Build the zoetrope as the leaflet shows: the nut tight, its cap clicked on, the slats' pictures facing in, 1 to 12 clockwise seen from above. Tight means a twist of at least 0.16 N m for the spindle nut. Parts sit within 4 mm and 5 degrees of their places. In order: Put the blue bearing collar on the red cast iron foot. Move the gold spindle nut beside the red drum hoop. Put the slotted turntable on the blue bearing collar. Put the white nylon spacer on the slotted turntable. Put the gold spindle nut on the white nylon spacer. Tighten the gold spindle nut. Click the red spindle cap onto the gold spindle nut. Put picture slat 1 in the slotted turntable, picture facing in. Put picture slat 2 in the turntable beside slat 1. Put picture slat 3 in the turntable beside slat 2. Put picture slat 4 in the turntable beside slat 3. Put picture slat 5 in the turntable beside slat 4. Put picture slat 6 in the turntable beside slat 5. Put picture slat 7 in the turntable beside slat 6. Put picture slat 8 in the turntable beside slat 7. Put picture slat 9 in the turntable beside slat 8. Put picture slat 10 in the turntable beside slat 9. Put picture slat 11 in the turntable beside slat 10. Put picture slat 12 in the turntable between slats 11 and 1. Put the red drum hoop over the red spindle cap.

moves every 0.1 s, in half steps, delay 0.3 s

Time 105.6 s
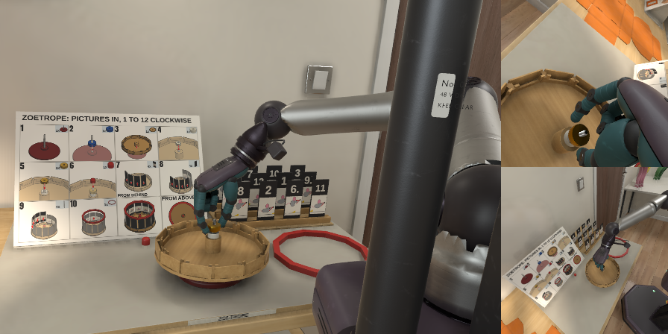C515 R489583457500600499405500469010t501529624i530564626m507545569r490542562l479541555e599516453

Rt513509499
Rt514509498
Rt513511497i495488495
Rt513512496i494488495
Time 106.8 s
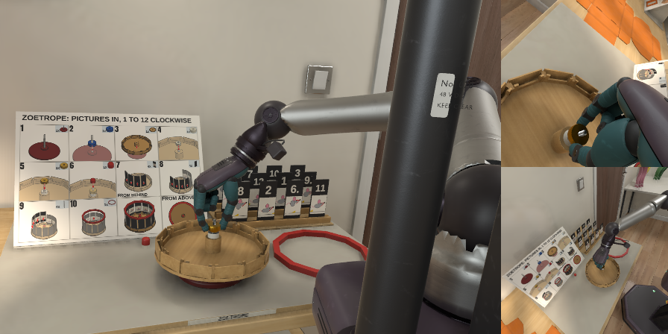C515 R489583457500600499405500469010t514528625i517563626m507545569r490542562l479541555e599516453

Rt491500500i509501500
Rt486504500i513496500
Rt486507500i513493500
Rt493509499i506492499
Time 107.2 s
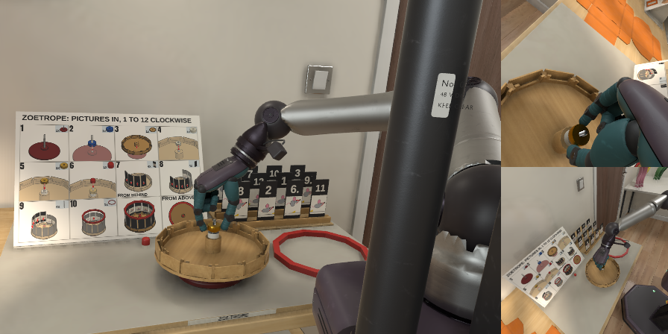C515 R489583457500600499405500469016t515525624i516568626m507545569r490542562l479541555e599516453

Rt503512499i499489498
Rt510514498i493486496
Rt512514498i493486496
Rt513509499i494489496
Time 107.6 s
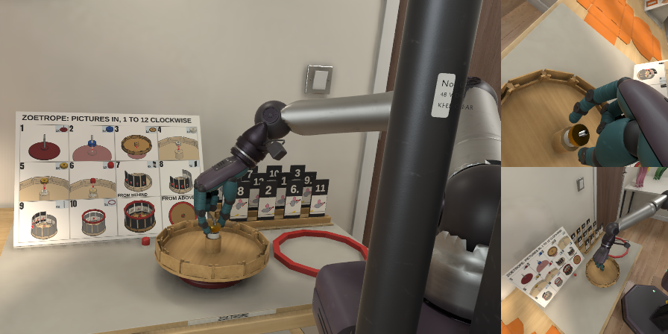C515 R489583457500600499405500469008t500530624i531562626m507545569r490542562l479541555e599516453

Rt513509498i494489496
Rt514510497i494489495
Ri493488495
Rt514512496
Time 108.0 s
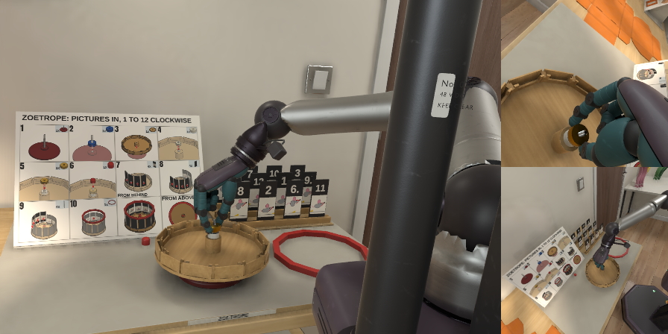C515 R489583457500600499405500469002t502534624i528558626m507545569r490542562l479541555e599516453

Rt513513496i494487495
Rt513515495
Ri497486495
Rt510517495
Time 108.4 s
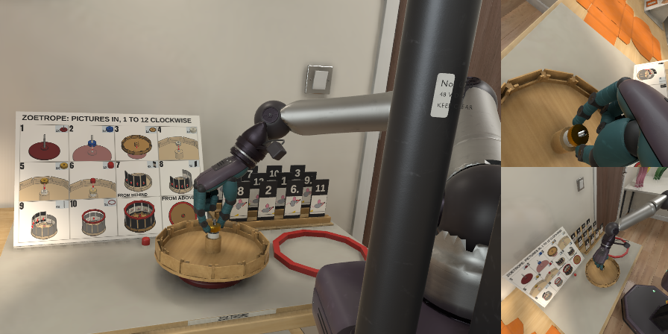C515 R488583457500600499405500469008t507530624i523561626m507545569r490542562l479541555e599516453

Rt504498500i497503500
Rt502496500i498506500
Rt499496499i500505499
Rt494498500i506502500
